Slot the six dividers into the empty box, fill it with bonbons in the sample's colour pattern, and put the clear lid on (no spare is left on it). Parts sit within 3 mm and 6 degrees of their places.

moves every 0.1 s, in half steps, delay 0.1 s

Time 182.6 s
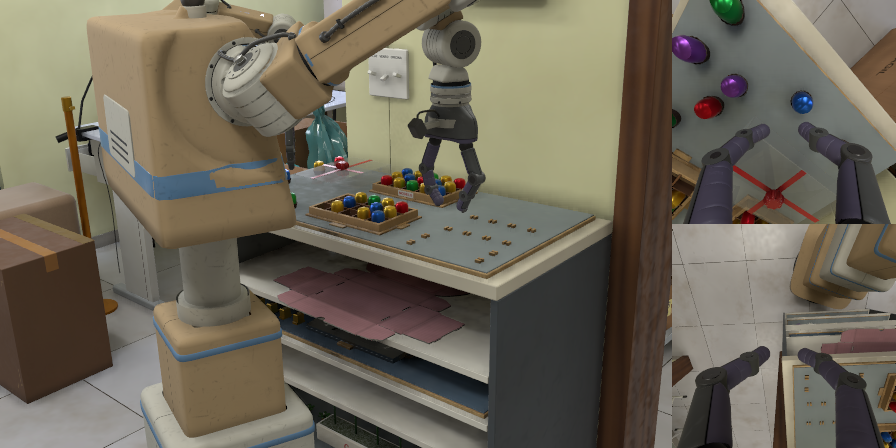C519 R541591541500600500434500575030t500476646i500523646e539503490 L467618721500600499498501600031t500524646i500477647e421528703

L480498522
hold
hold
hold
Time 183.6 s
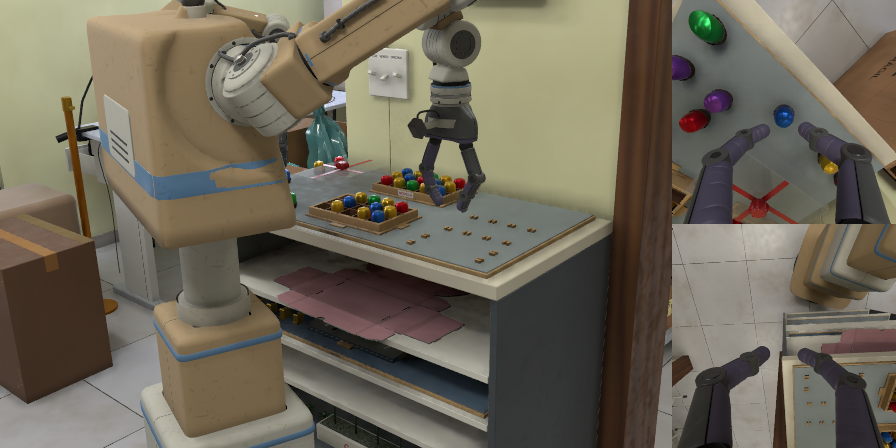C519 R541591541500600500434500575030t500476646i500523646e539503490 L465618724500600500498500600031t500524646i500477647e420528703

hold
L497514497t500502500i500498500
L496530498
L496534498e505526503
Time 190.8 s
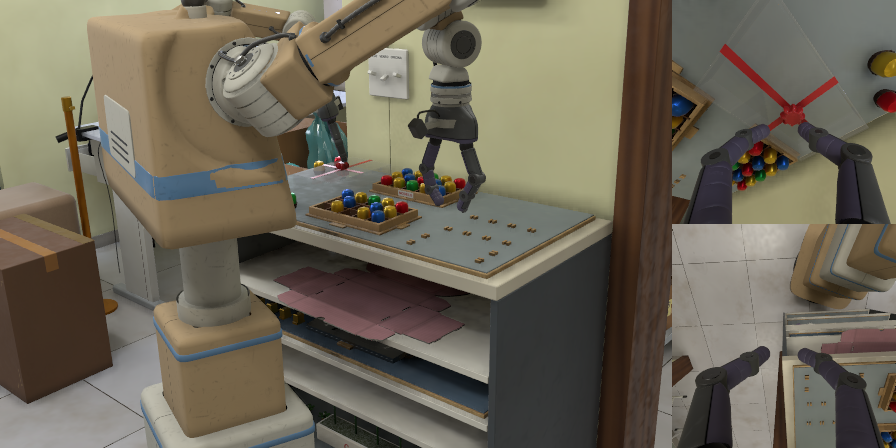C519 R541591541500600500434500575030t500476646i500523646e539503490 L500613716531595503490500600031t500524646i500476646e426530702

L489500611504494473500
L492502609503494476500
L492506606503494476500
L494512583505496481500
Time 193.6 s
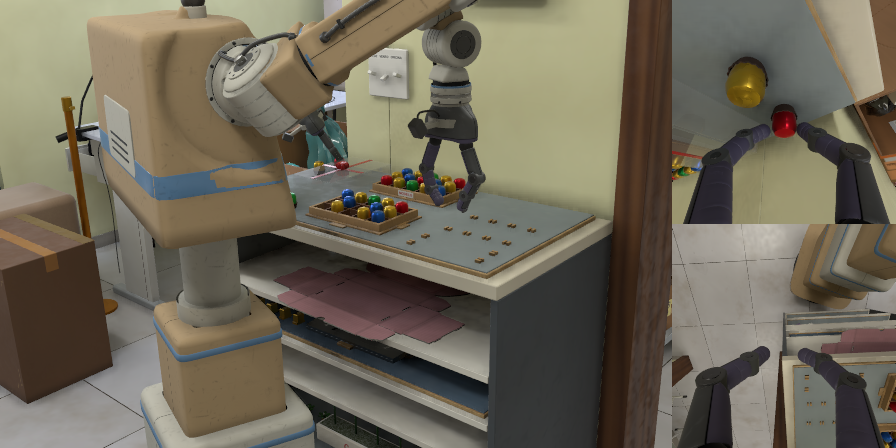C519 R541591541500600500434500575030t500476646i500523646e539503490 L499626750553584509485500599027t500521646i500478646e427544703

Lt500495500i500504500
Lt500499500i500501500
Lt500497498i500506498
Li500507498
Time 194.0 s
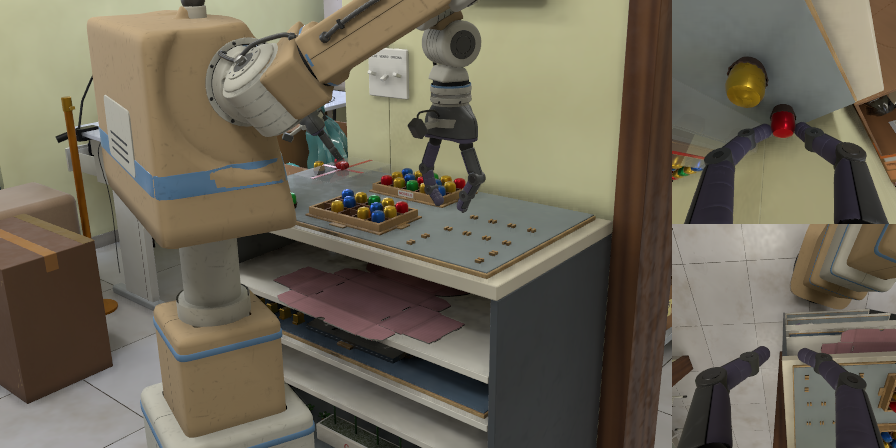C519 R541591541500600500434500575030t500476646i500523646e539503490 L499626750553584509485500599024t500520646i500479647e427544703

L499482496t500495499i500507498
L498456494t500495499
L498432486
L501418470499502498500e474452503
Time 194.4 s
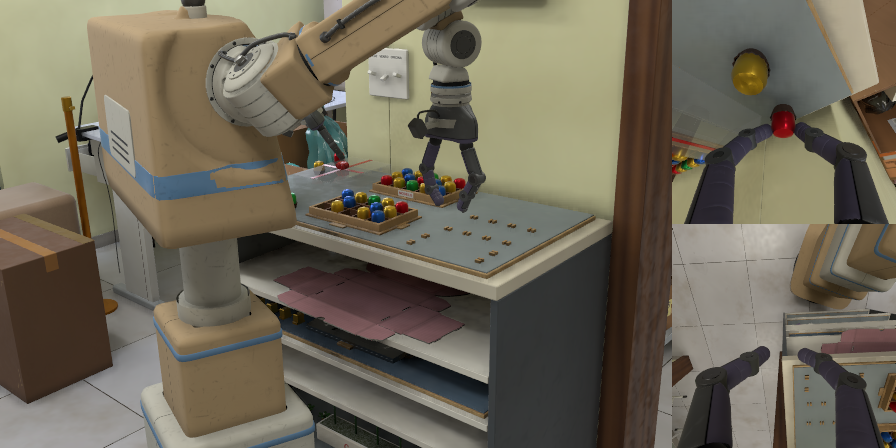C519 R541591541500600500434500575030t500476646i500523646e539503490 L499619750553584509484500599022t500519646i500480646e424540703

L506428445
L507456418500504500500
L509480399
L513490388500504500500
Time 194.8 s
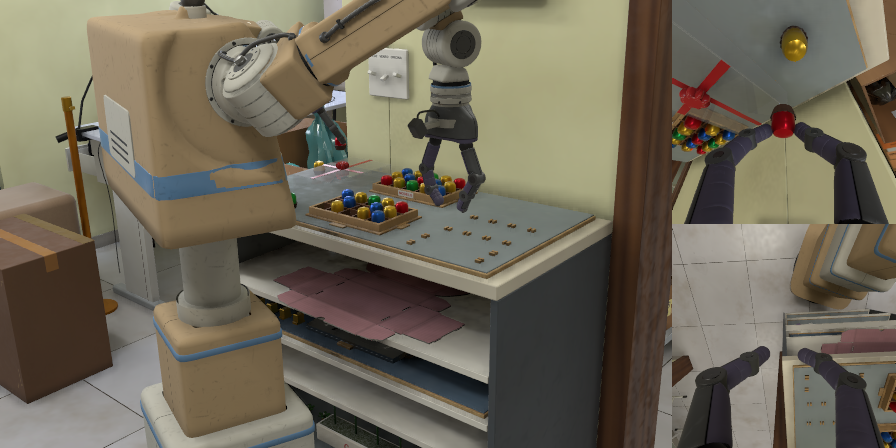C519 R541591541500600500434500575030t500476646i500523646e539503490 L500609735554584508486499599022t500519646i500480646e415534704

L513496385498506501500
L512498380498506501500
L512496378499506498500
L512496380499506498500e513490500
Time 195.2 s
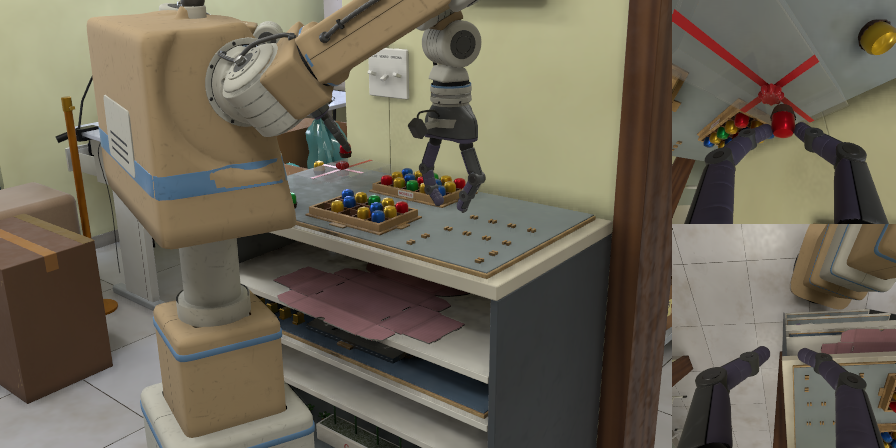C519 R541591541500600500434500575030t500476646i500523646e539503490 L503609711554584507489499599022t500519646i500480646e412535703

L512496380497506500500
L513496382498506501500
L511498383
L512498380500506500500
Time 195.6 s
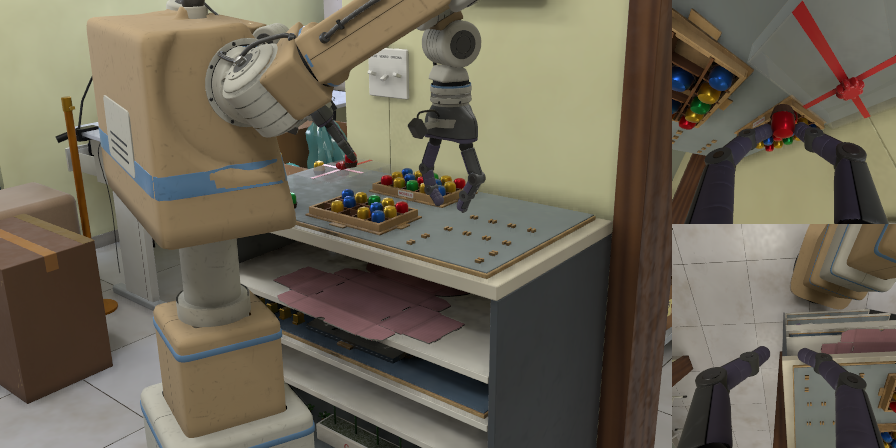C519 R541591541500600500434500575030t500476646i500523646e539503490 L506609687554584505492499600022t500519646i500480646e420532703

L511496383499506498500e581482487
L512496380e593474480
L511500386498504501500
L510506397498506501500
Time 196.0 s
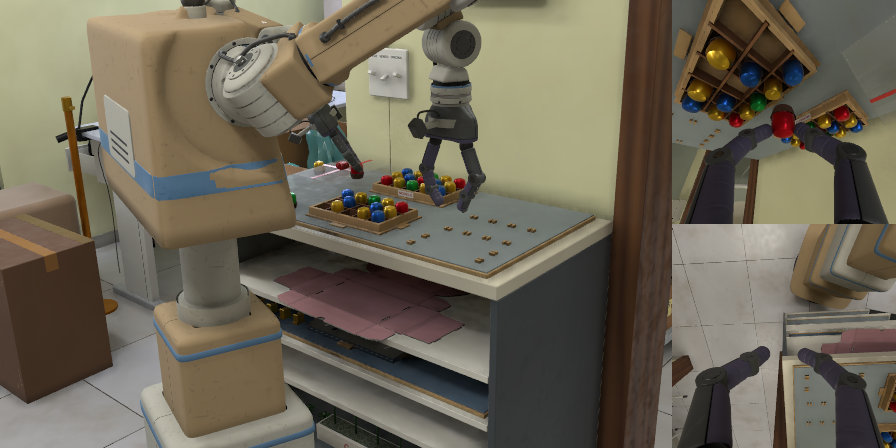C519 R541591541500600500434500575030t500476646i500523646e539503490 L509609664555584503496500600022t500519646i500480646e438528699

L507516421
L503528453
L499526477
L498514494
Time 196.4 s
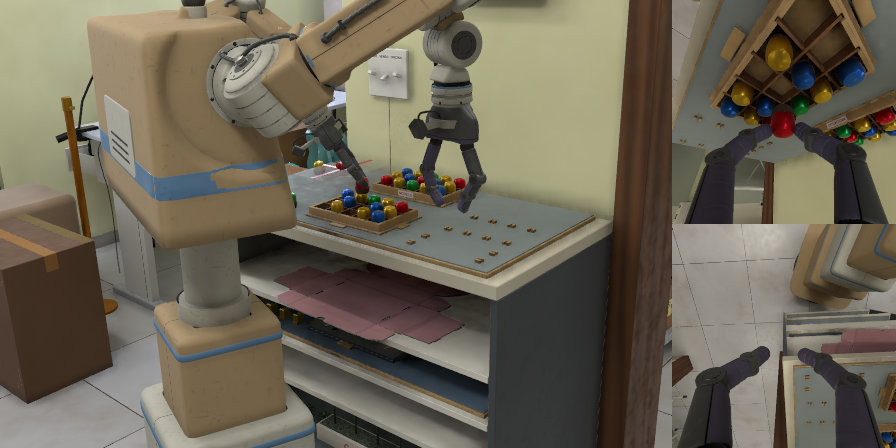C519 R541591541500600500434500575030t500476646i500523646e539503490 L510614652554584501498500600022t500519646i500480646e450530695

L497502500
hold
hold
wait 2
L497498503
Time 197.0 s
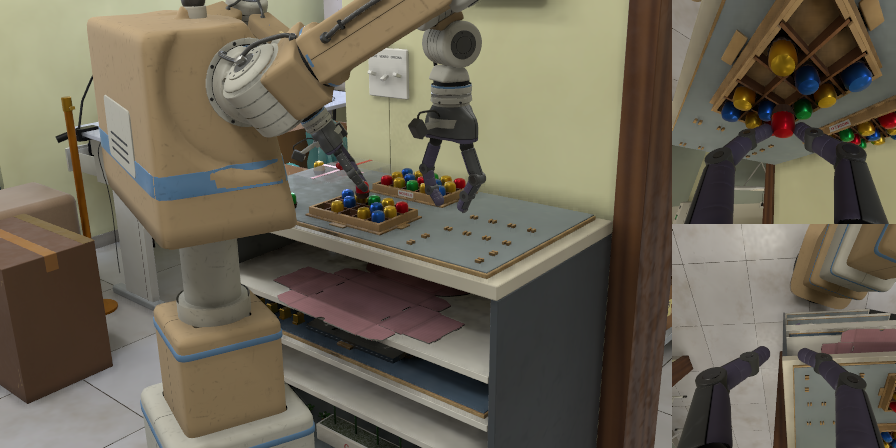C519 R541591541500600500434500575030t500476646i500523646e539503490 L510615652554584501498500600022t500519646i500480646e450530695

hold
hold
hold
L497516497
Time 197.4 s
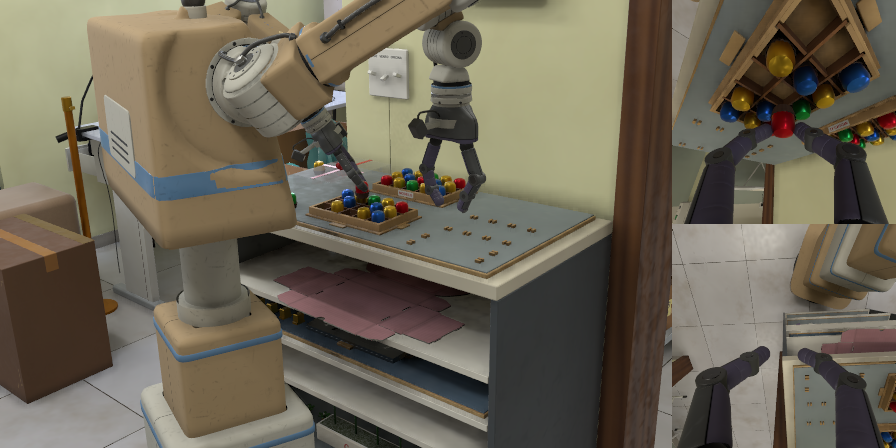C519 R541591541500600500434500575030t500476646i500523646e539503490 L510615652554584501498500600022t500519646i500480646e450530695

L496534498
L496538498
L497532500
L499524498e504518502
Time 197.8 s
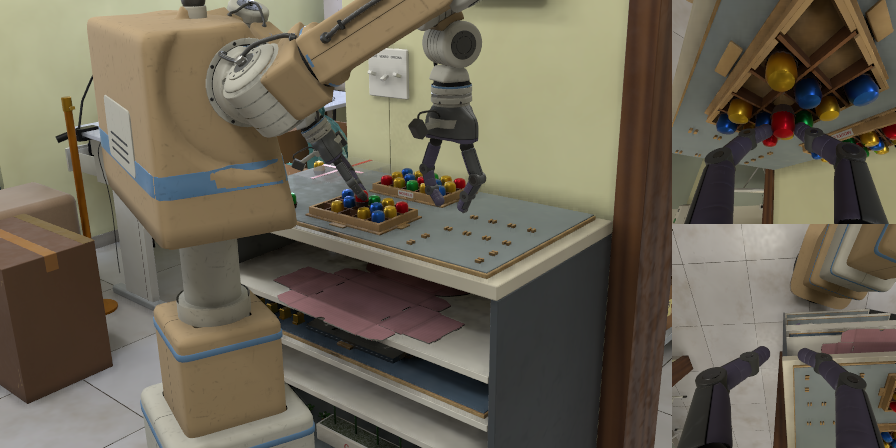C519 R541591541500600500434500575030t500476646i500523646e539503490 L510621652554584501497500600022t500519646i500480646e450537696

L497518500
L497508500502500499500
hold
hold
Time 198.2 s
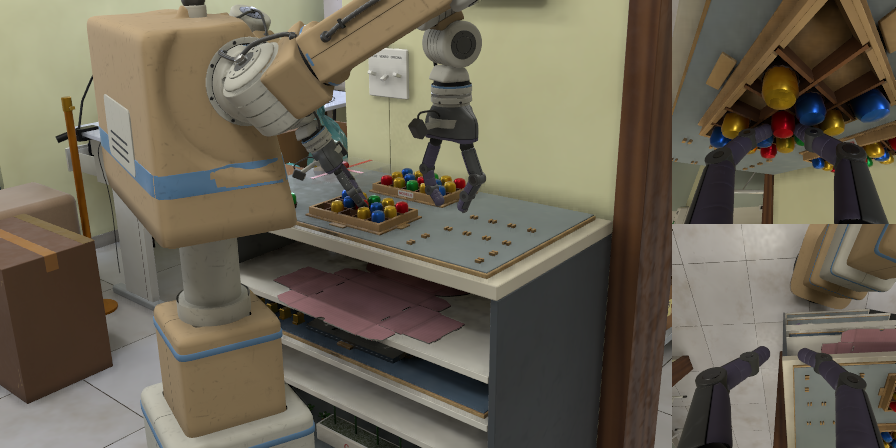C519 R541591541500600500434500575030t500476646i500523646e539503490 L510625652554584502497500600022t500519646i500480646e450538695

hold
L499498498t500498499i500503499
Lt500501500i500501500
Lt500502500i500498500
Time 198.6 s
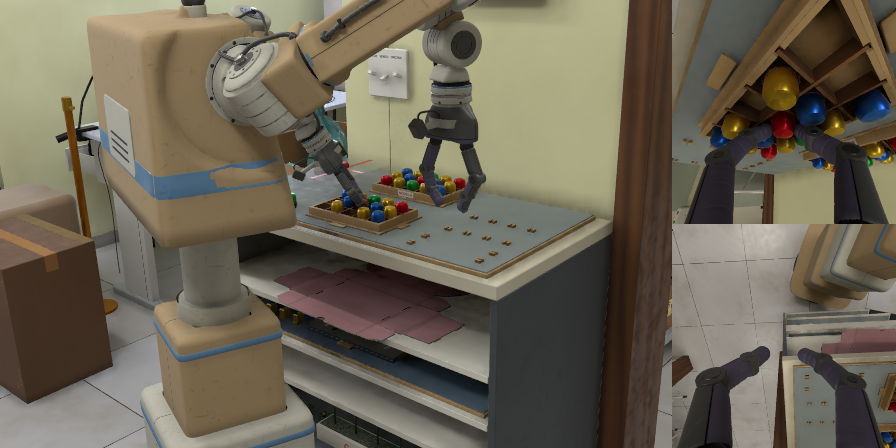C519 R541591541500600500434500575030t500476646i500523646e539503490 L510625652554584502497500600023t500519646i500480646e450538695

Lt500503500i500496500
Lt500503500i500497500
hold
L499484498
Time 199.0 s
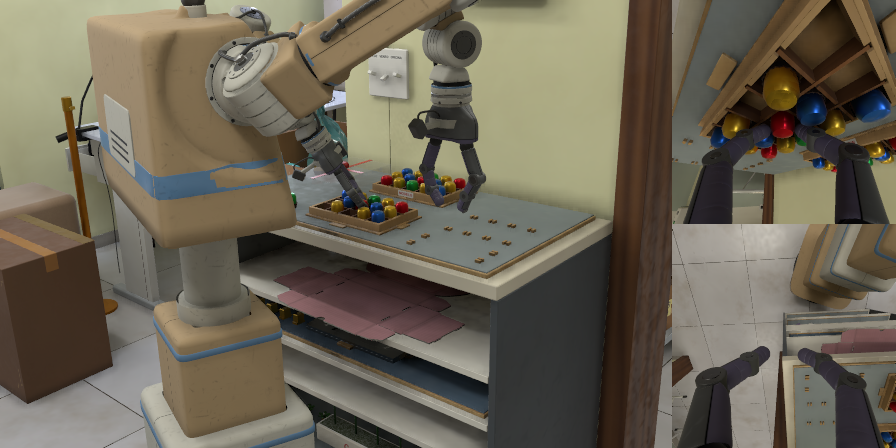C519 R541591541500600500434500575030t500476646i500523646e539503490 L510625652554584502497500600027t500521645i500477646e450538695

L499460498t500503501i500498500
L496444511i500499500
L490442532500500506500i500501500
L482456559499500508500t500501500i500501500
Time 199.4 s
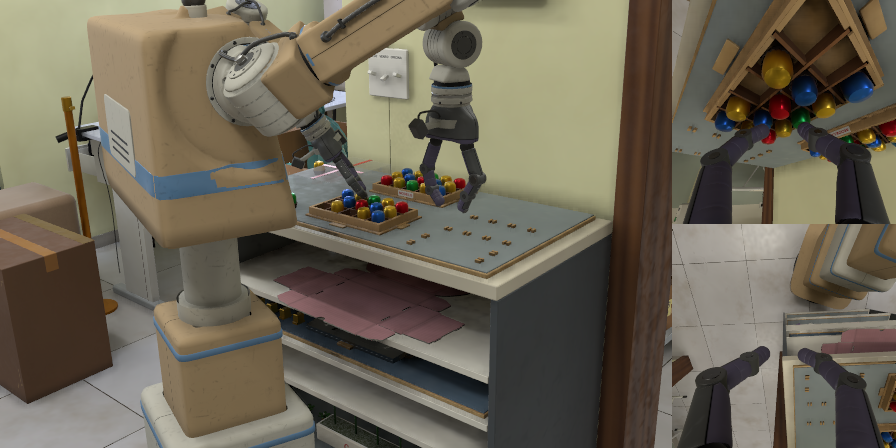C519 R541591541500600500434500575030t500476646i500523646e539503490 L509616655553584501498500600031t500523646i500476646e447531697

L475474589500500513500
L471488608500500516500e418494524
L471496611500500516500e426496518
L470498614500500516500e439500512
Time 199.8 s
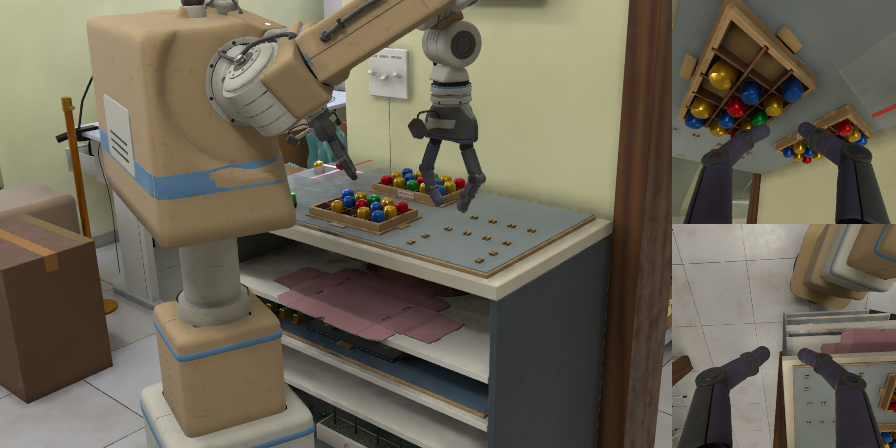C519 R541591541500600500434500575030t500476646i500523646e539503490 L504613675545589501498500600031t500524646i500477646e430529702

L470498614500500516500e454504507
L471498611501500517500e474500503
L471498611501500517500e490496501
L471498608501500517500e506490498
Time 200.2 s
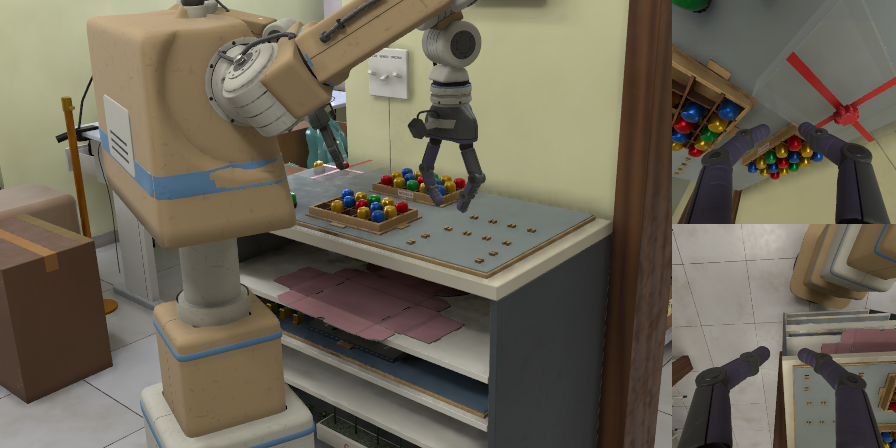C519 R541591541500600500434500575030t500476646i500523646e539503490 L498613699534594500498501600031t500524646i500477646e422530703

L469498609501498517500
L472496613503500516500
L470498614503500516500e543504495
L472500607502500514500e560508491
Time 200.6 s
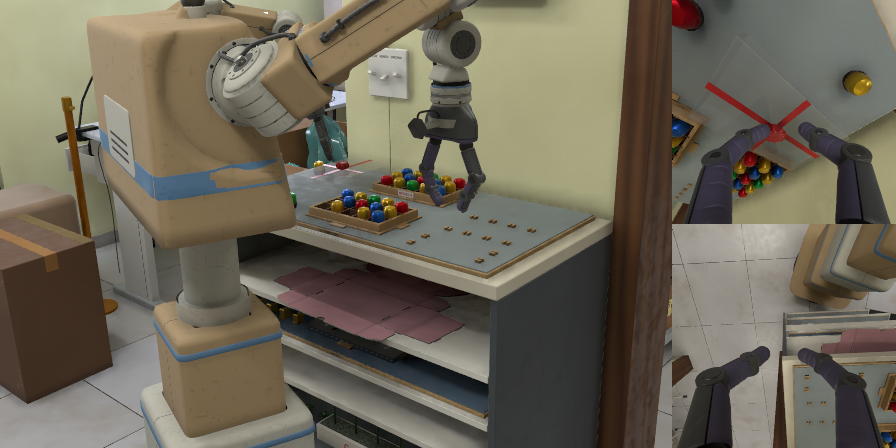C519 R541591541500600500434500575030t500476646i500523646e539503490 L491613723524597500499501600031t500524646i500477646e426529702

L473506604500498516500e584516484
L477512587502498514500e594524478
L485520554503500510500e577532480
L492518528e551528483
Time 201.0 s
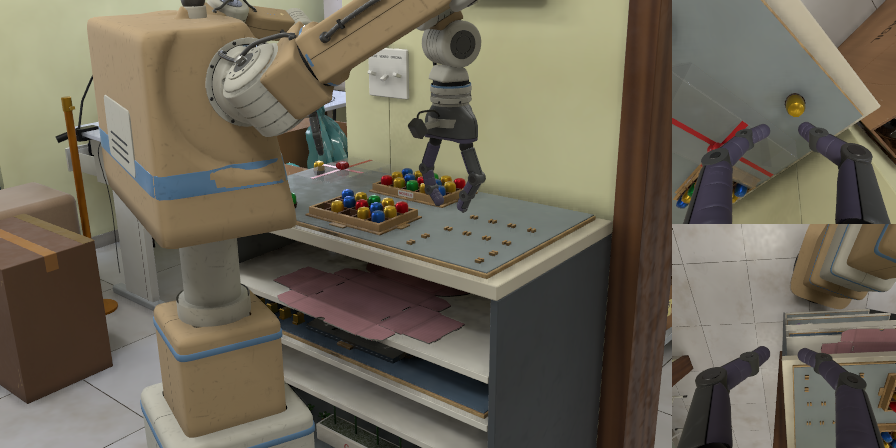C519 R541591541500600500434500575030t500476646i500523646e538503490 L486616740515599499498501600031t500524646i500477646e441533699

L495510509
hold
hold
hold
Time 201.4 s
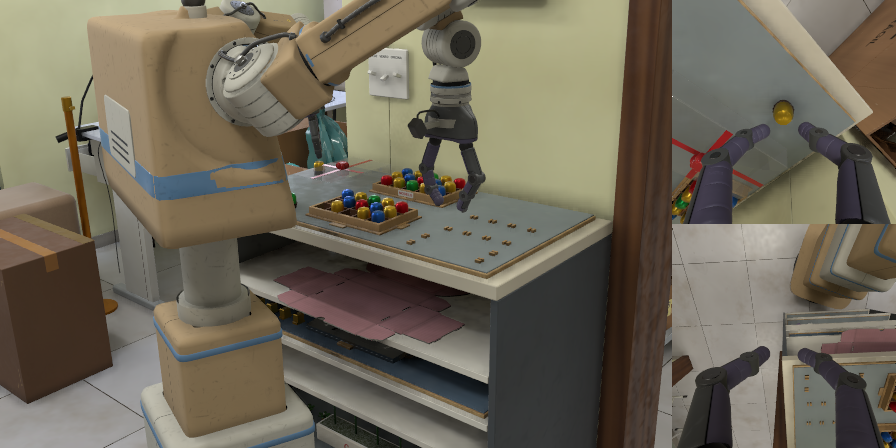C519 R541591541500600500434500575030t500476646i500523646e539503490 L486618742514599500498500600031t500524646i500477646e444535698

hold
L498496494
L498496491
hold
L499496493
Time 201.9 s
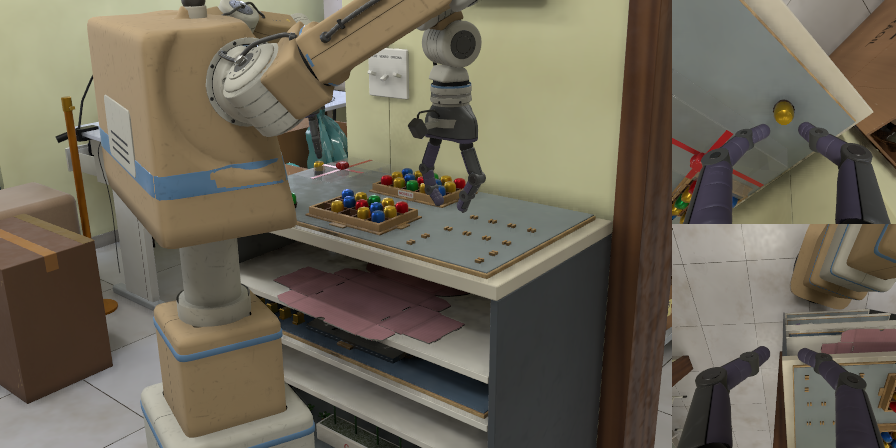C519 R541591541500600500434500575030t500476646i500523646e539503490 L486618742514599500498500600031t500524646i500477646e443534699

hold
hold
L495512497t500502500i500498500
L495528497
